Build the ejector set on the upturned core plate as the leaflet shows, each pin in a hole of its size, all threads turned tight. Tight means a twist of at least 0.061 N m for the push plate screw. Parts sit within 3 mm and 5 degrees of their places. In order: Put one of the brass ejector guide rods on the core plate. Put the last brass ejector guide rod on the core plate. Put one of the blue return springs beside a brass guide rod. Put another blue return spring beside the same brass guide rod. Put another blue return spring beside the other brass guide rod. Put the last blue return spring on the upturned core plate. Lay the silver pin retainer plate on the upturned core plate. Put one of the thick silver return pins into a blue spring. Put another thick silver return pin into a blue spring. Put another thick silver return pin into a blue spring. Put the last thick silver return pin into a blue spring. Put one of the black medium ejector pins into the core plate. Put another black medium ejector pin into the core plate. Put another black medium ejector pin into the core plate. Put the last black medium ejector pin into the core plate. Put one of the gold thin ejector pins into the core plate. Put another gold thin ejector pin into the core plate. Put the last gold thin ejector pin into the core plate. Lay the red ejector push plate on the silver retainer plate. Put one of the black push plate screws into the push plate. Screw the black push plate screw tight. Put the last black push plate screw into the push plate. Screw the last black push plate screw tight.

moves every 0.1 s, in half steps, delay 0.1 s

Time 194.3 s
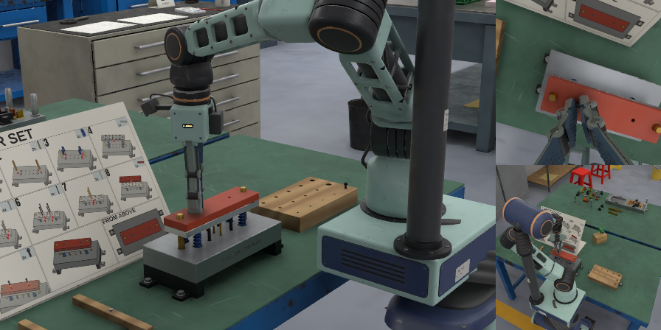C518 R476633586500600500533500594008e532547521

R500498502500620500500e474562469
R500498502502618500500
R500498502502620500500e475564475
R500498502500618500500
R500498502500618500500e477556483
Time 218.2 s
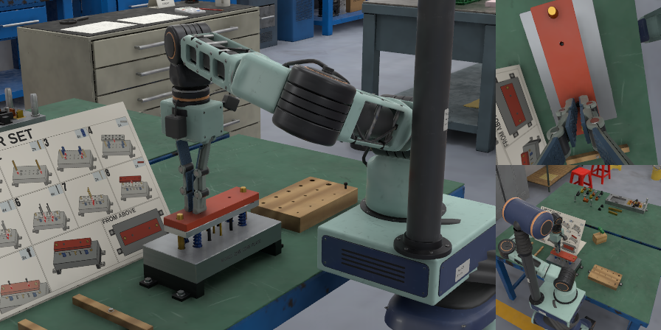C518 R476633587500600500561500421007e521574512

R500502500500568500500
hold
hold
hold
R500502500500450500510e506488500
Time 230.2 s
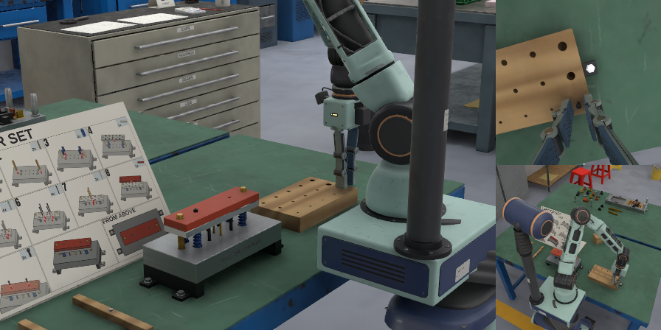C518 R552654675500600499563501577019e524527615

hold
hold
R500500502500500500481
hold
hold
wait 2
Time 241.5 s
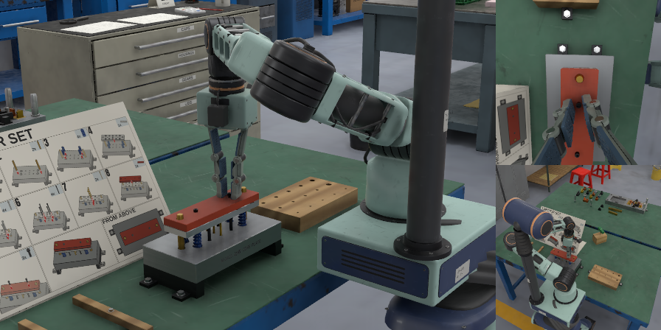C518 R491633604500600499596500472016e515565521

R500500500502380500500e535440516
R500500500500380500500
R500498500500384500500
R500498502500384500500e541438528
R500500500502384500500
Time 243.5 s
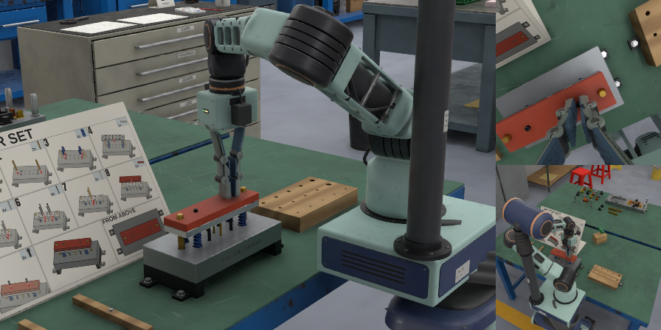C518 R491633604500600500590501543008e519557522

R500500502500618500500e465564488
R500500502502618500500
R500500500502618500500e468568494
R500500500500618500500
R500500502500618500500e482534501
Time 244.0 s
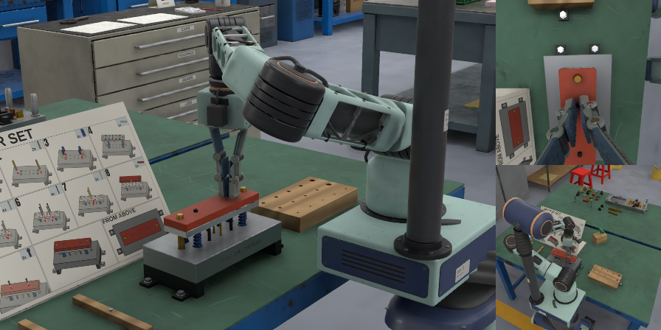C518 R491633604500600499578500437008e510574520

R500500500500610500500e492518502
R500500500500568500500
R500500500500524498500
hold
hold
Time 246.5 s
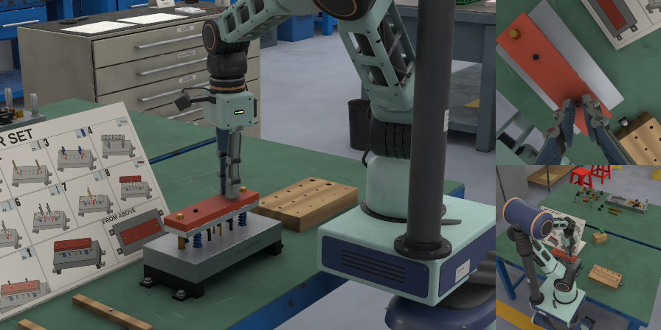C518 R491633604500600500478500598008e533535533

R500500502500618500500e454568456
R500500502500616500500
R500500502500618500500e456570468
R500500502500620500500
R500500502502620500500e461570476
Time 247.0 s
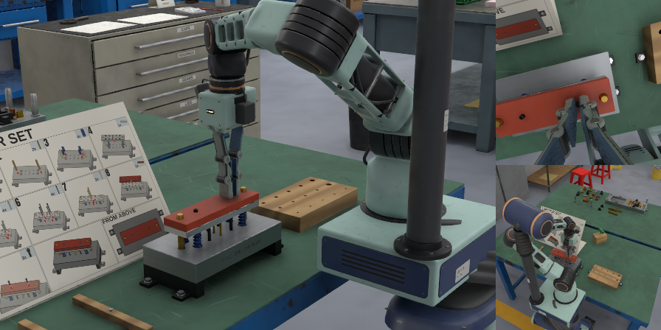C518 R491633604500600499579501561007e521553523

R500500502502616500500
R500502502500618500500e463568488
R500502502500620500500
R500502502500618498500e466564494
R500502500500618500500
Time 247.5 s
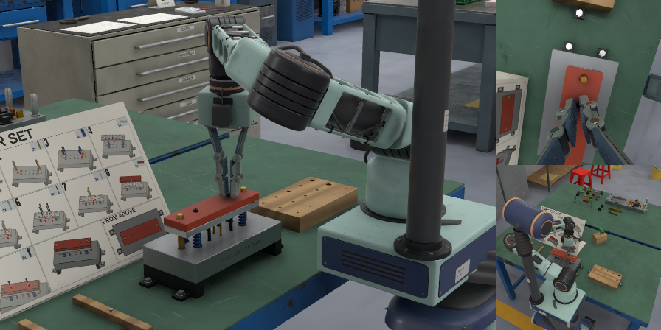C518 R491633604500600499590500457007e512571520

R500502500502620500500e486534499
R500502500502610500500
R500502500500566500500
R500502500500524500500
hold
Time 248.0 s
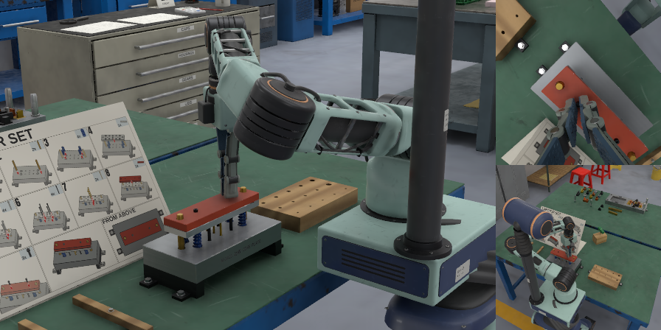C518 R491633604500600500535500406007e509578520

hold
R500502500500448500509
R500502500500400500500
R502502500500382498500e532438502
R502500500500380498500
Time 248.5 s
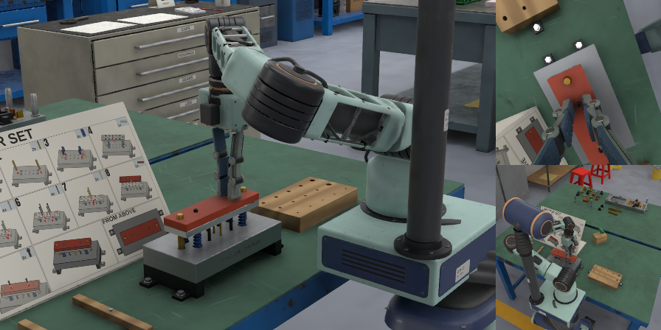C518 R491633605500600500581500442016e513569520

R500498500500382500500e532438510
R500498500500380500500
R500500500500382500500e535436516
R500500500500380500500
R500500502500380500500e539434526
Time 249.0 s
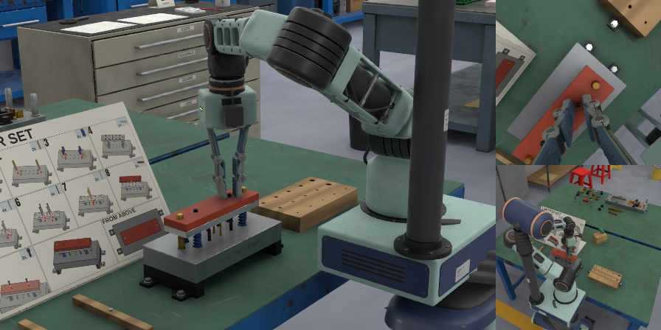C518 R491633605500600500588500548016e523550524

R500498500500382500500
R500498500500384500500e542436534
R500500500500382500500
R500500500500380500500
R500498500502382500491e542446546
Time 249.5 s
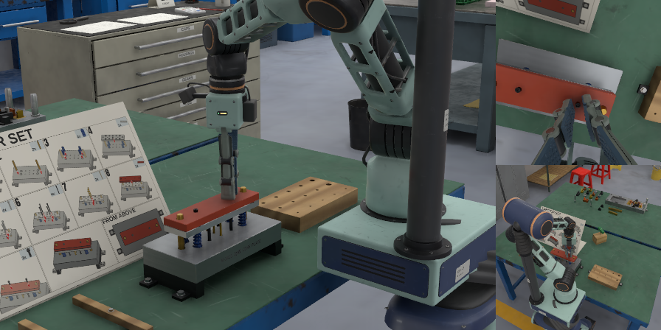C518 R491633605500600499494501600016e535532536

R500500500502384500500e523474523
R500500500500398500500e508492508
R500500502500482500500e493512490
R500500500500572500500
R500500500502612500500
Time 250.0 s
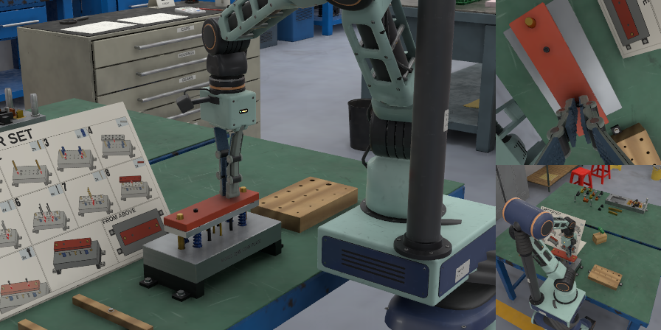C518 R491633604500600499456501590007e536531536

R500500500502620500500e455568446
R500500502500620500500
R500500502500620500500e452572461
R500500502500620500500
R500500502502618498500e457572472
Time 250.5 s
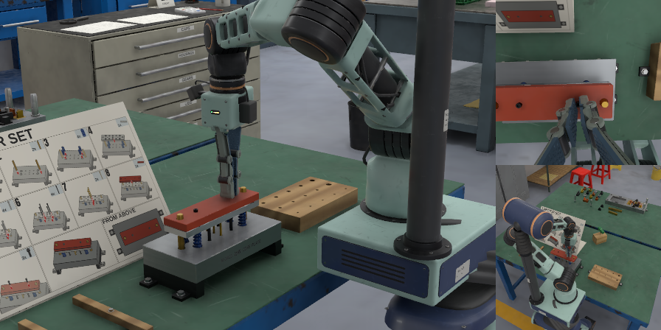C518 R491633604500600499563501577007e524549525

R500500502502616500500
R500500502502618500500e463570482
R500500502500620500500
R500502502500618500500e464566492
R500502502502618500500
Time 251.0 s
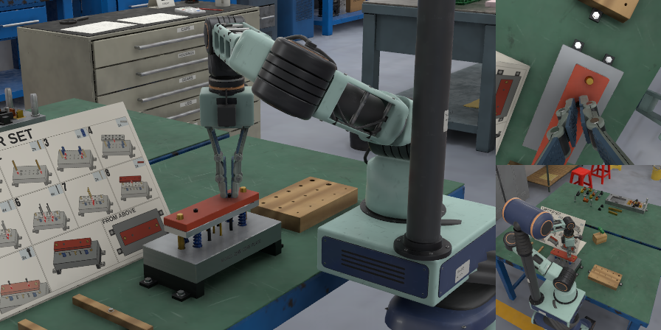C518 R491633604500600499597500477007e514567520

R500502502502618498500e470564496
R500502502500620500500e482536499
R502502502500608500500
R502502500500568500500
R502502500502526500500
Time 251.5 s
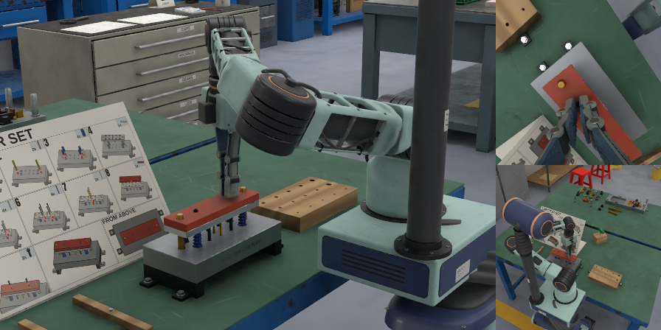C518 R490633604500600499537499407007e509578520

hold
hold
R500502500500448498509
R500502500500400498500
R500502502500380498500
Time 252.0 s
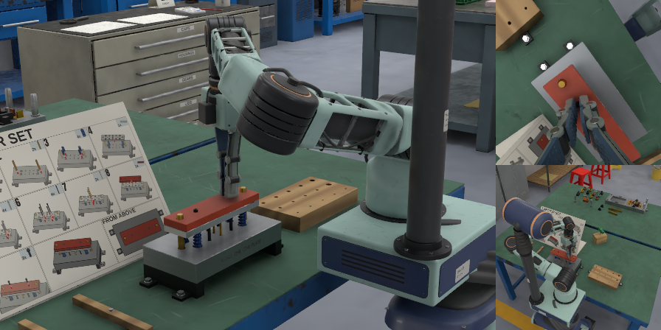C518 R490633604500600500566500425011e512572520

R502502500500380498500e532438506
R500500500498380500500
R500498500500382500500e535436512
R500498500500380500500
R500500498500382500500e537438520
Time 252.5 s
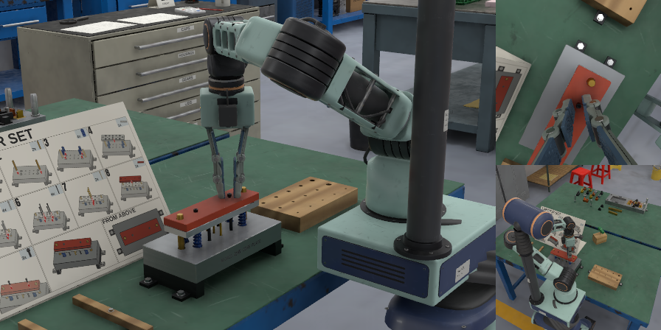C518 R491633605500600500596500528016e521554523

R500500500500384500500
R500500500500382500500e540436530
R500498500500380500500
R500498500500382500500e542436540
R500500500500382500500
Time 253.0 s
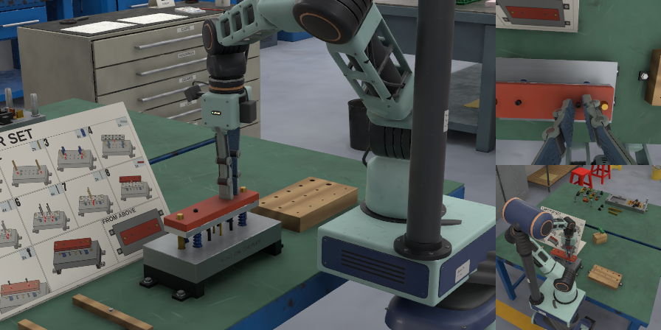C518 R491633604500600499517501599016e532536533

R500500500502382500492e542446548
R500500500500382500500e527470529
R500500500500398500500e509490511
R500500502502482500500
R500500502502570500500
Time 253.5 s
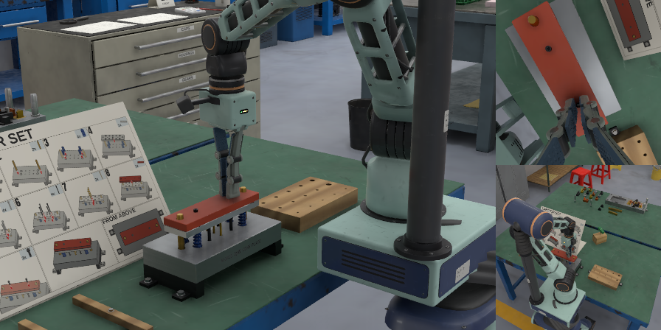C518 R491633604500600499440500580008e537529538

R500500500500612500497
R500500502500620500500
R500500500500620500500e452570453
R500500500502620500500
R500500500502620500500
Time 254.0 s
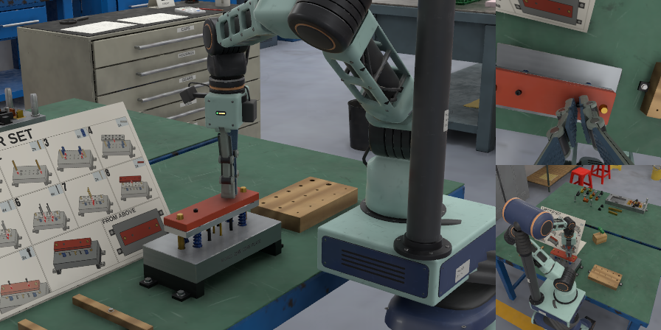C518 R491633604500600500544501590007e526546526

R500500502500618500500e457570474
R500500502500618500500
R500500500500618500500e461570482
R500500500500620500500
R500500500500618498500
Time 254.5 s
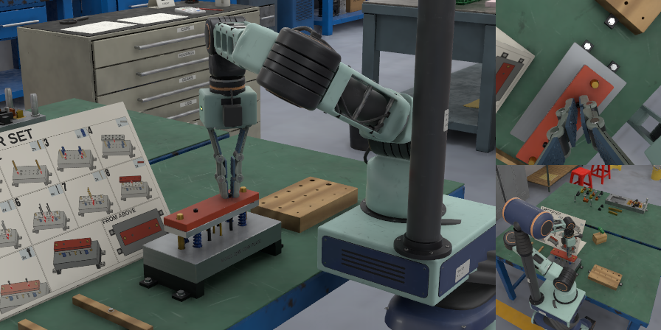C518 R491633604499600499599501511007e517561521

R500500500502618498500e470564494
R500500500502618500500e470568496
R500500500500616500500e482536501
R500500500500610500500e492516502
R500500500500570500500
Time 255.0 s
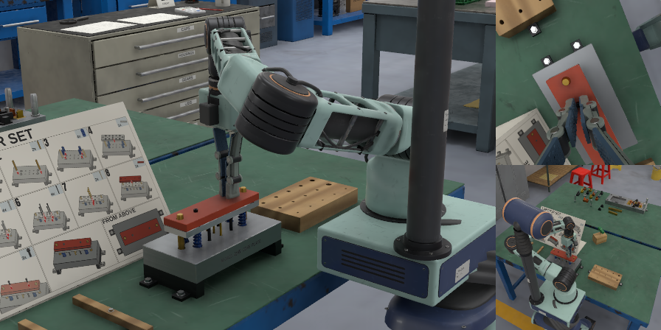C518 R491633604500600499545499411007e509576520

hold
hold
hold
R500500500500450500509
R500500500500400500500e524452497
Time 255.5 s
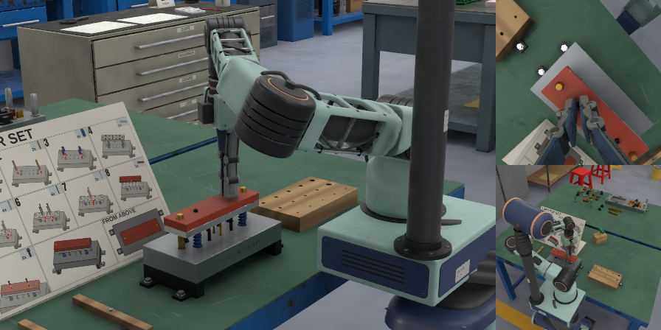C518 R491633604500600499548499413007e510575520

R500500500500382500500
R500500500500382500500
R500498500500382500500e534438508
R502498500500380500500
R500500500500382500500e535440514
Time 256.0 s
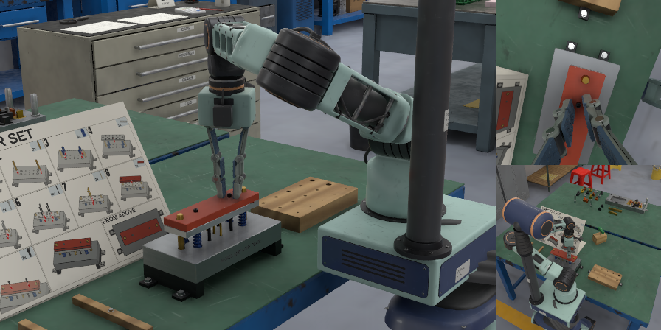C518 R491633604500600499600500506016e519557522

R500500500500382500500
R500500500500382500500e539436524
R500498500500382500500
R500500500500382500500e542436536
R500500502500382500500
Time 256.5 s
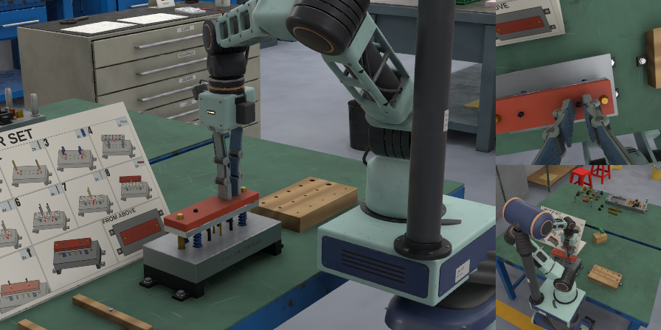C518 R491633604500600499539501592016e530540530

R500500500502382500500e544438546
R500498500502382500491e542446546
R500500500500382500500e525468529
R500500500500398500500e509490513
R500500502500480500500
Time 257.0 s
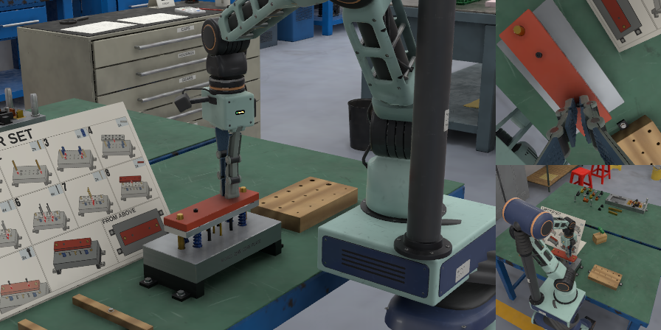C518 R491633604500600500437500578008e538528540

R500500500500570500500
R500500500502612500500
R500500500502620500500e455566448
R500500502500620500500
R500500502500620500500e454572462
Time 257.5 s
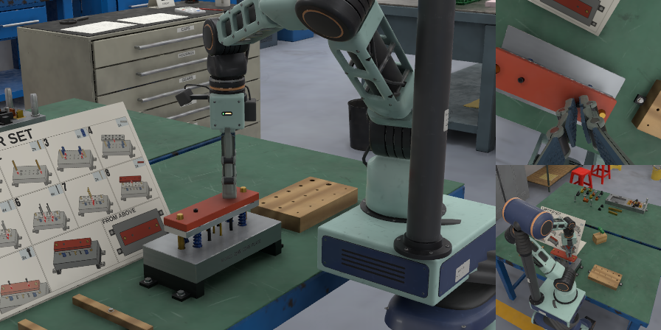C518 R491633604500600499522501597007e528542528

R500500500500620500500
R500500500502618498500e460572470
R500500500502618500500
R500500500502618500500e463570482
R500500502500618500500
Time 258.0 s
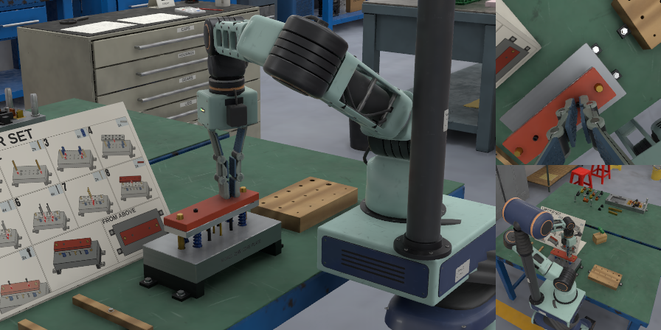C518 R491633604500600500598500522007e518561521

R500500502500618500500e464566492
R500500500500618500500
R500500500500620500500e470562496
R500500500502618500500e484538499
R500500500502608500500e494518500
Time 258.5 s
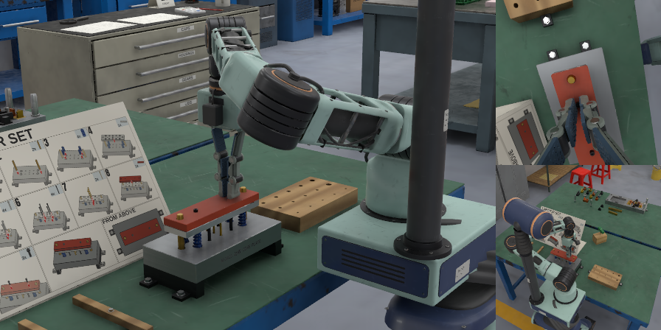C518 R491633604500600500562500421007e510576520

R500500500500568500500
R500500500500524500500
hold
R500500500500500500500
hold
R500500500500492500508
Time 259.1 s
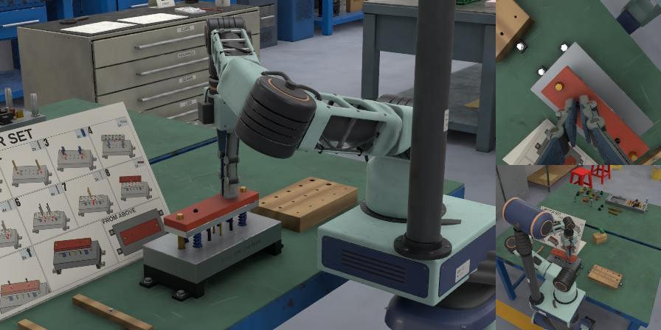C518 R491633604500600500535500406007e509577520

R500500500500450500500
R500500500500406500500e522454499
R500500500500386500500
R500500500500382500500e532440504
R500498500500380500500
